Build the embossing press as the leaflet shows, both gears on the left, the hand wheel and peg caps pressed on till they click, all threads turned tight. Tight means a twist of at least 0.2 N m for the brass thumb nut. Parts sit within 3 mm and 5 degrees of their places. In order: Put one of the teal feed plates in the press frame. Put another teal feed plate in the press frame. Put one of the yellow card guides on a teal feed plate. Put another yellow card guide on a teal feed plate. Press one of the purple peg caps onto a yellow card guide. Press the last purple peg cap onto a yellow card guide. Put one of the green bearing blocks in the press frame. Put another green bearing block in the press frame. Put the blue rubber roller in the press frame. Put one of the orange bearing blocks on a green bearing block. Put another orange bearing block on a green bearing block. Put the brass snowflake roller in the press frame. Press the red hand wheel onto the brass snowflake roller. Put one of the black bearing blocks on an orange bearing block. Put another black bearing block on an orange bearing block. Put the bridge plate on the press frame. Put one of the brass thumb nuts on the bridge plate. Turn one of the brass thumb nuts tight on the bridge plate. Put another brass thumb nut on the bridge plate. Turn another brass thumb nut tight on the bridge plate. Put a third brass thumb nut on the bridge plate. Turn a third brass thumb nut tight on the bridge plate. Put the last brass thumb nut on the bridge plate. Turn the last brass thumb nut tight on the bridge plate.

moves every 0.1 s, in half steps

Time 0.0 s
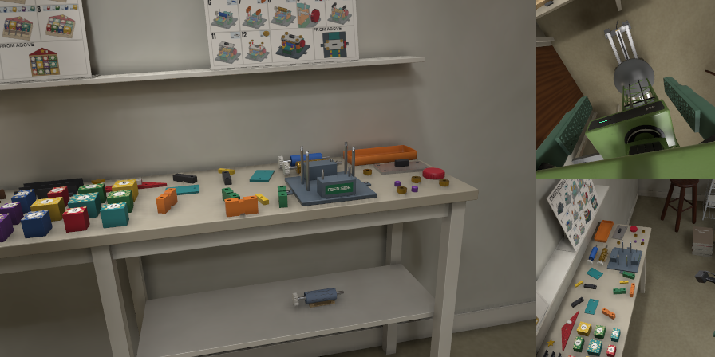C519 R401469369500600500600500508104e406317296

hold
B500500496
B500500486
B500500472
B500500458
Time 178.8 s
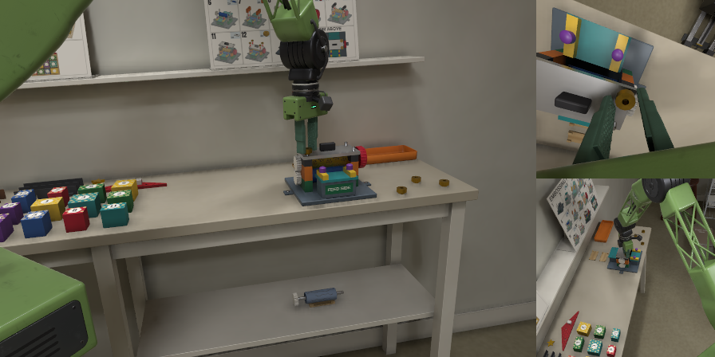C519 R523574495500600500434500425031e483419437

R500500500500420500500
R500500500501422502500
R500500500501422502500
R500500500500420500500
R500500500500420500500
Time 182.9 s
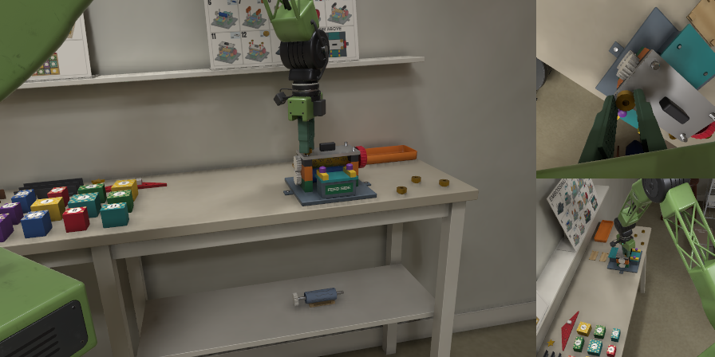C519 R523574495500600500552500586024e483419437

R500500500500584500500
R500500500500582500500
R500500500500582500500
R500500500500582500500
R500500500500580500500
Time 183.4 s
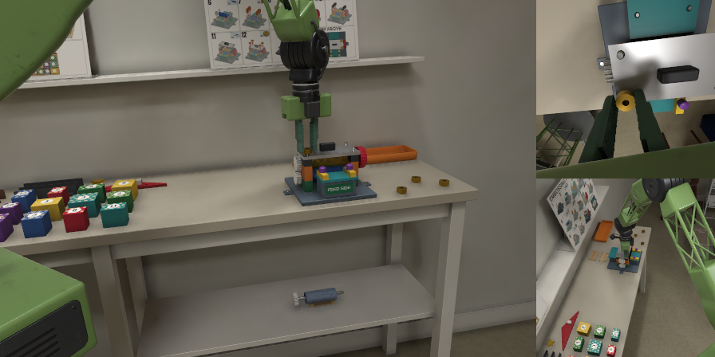C519 R523574495500600500597500525024e483419437

R500500500500580500500
R500500500500582500500
R500500500500582500500
R499500498500582500500
R499500498498582501500
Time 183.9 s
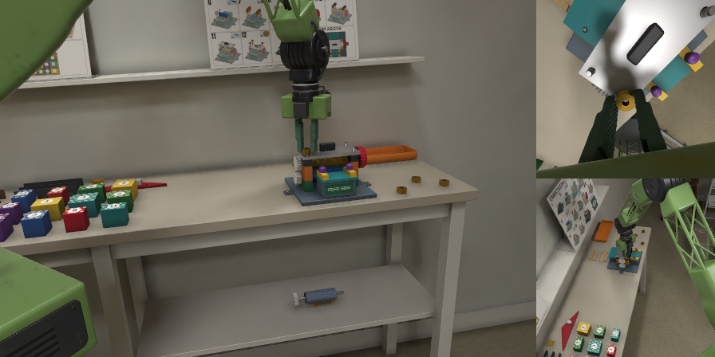C519 R523574495500600500587500450024e483419437

R499500498498582501500
R499500498500582500500
R497500500500580500500
R497500500500580500500
R497500500500582500500
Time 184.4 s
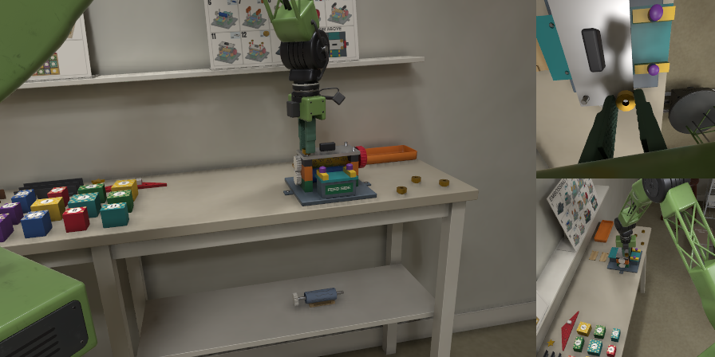C519 R524574495500600500528500404024e483419437

R497500500498582501500
R497500500498582501500
R498500501500582500500
R498500501500582500500
R498500501500582500500
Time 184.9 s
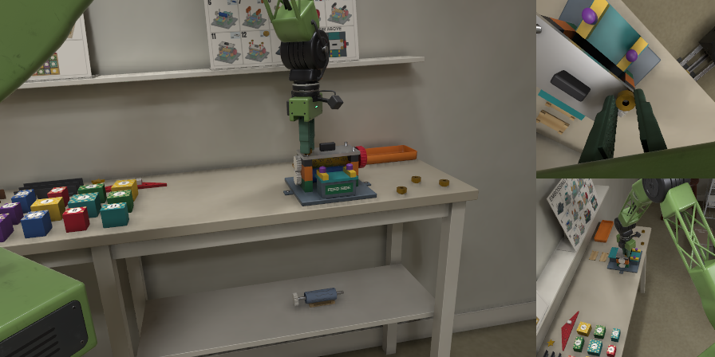C519 R523574495500600500453500412024e483419437

R498500501500582500500
R498500501500580500500
R498500501500580500500
R498500501500582500500
R498500501500582500500
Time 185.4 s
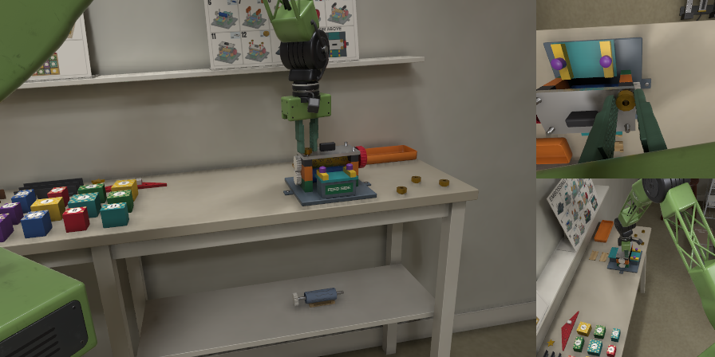C519 R523574495500600500405500470024e483419437

R498500501500582500500
R498500501500582500500
R498500501500582500500
R500500503500568500510
R500500503500536500507
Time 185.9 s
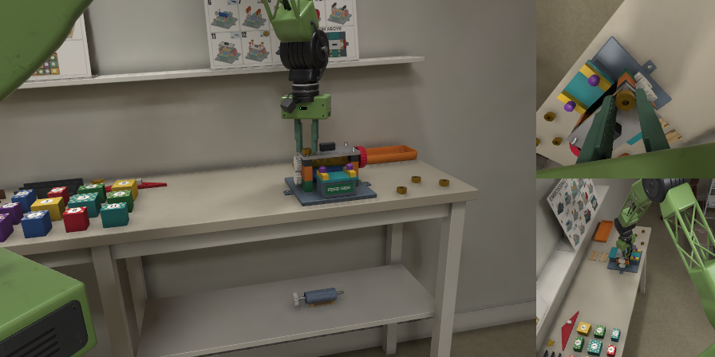C519 R523574495500600500407500537032e483419437

hold
hold
R500500500500500500500
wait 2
R502500499500466500500
R502500499500432500500
R502498499500420500500
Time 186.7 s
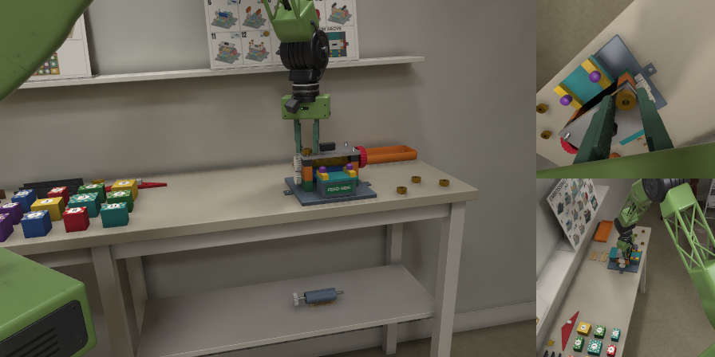C519 R523574495500600500401500515031e483419437

R500498500500420500500
R500500500500422500500
R500502500500422500500
R500500500498420501500
R500500500498420501500
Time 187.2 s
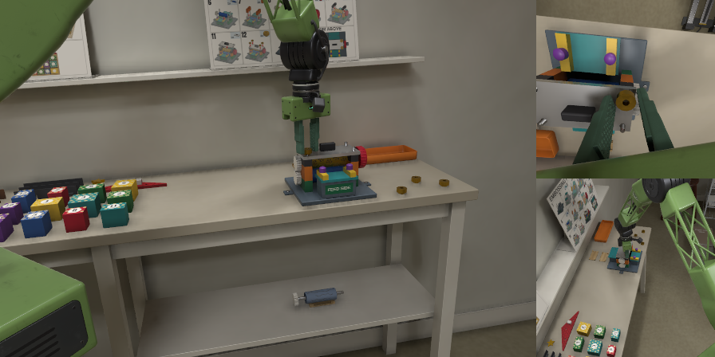C519 R524574495500600500418500443031e483419437

R500500500501420502500
R499500498501420502500
R499500498500420500500
R500500500500420500500
R500500500500420500500
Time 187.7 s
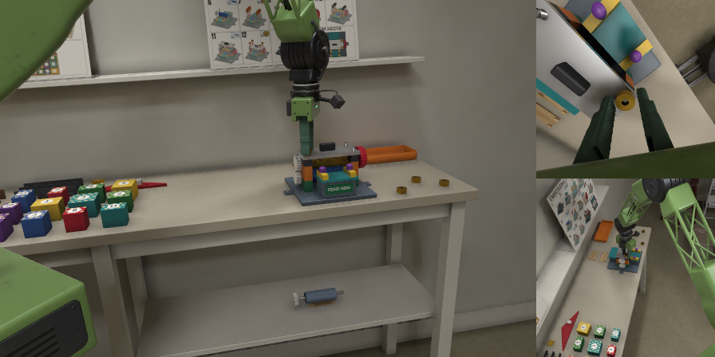C519 R523574495500600500479500402031e483419437

R500500500500420500500
R498500501500422500500
R500500500500422500500
R500500500500420500500
R500500500500420500500
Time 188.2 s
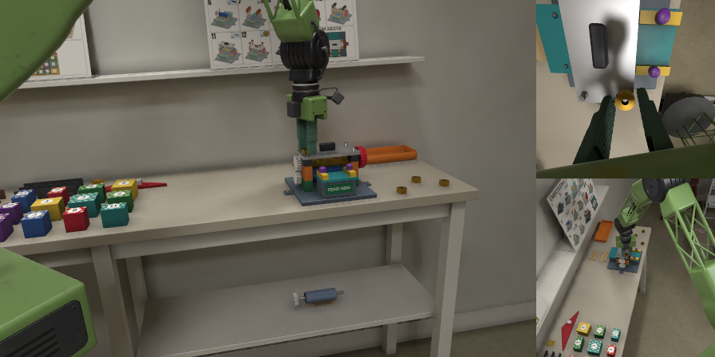C519 R523574495500600500552500414031e483419437

R500500500500420500500
R500500500500420500500
R500500500500420500500
R500500500500420500500
R500500500500420500500
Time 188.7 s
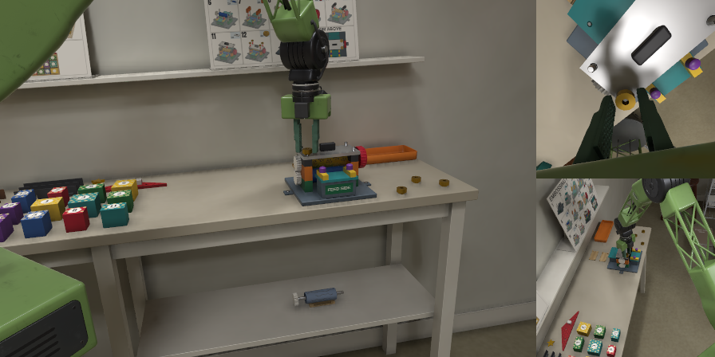C519 R523574495500600500596500473031e483419437

R500500500500422500500
R500500500500422500500
R500500500500420500500
R500500500500420500500
R500500500500420500500
